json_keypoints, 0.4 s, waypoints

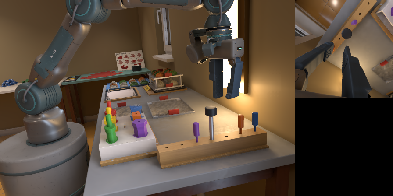R 561 -405 170, -1 1 -100, -24 97 1, 30. Base. Camera 197 -886 336, 28 92 -26, 94 -32 -11
{"arm": {"points": [561.6, -406.1, 290.0, 566.9, -429.2, 169.8, 554.8, -381.2, 170.2]}, "base": [0.0, 0.0, 0.000]}

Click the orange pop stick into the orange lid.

{"arm": {"points": [603.3, -423.9, 263.7, 609.6, -447.3, 143.6, 596.7, -399.4, 143.8]}}
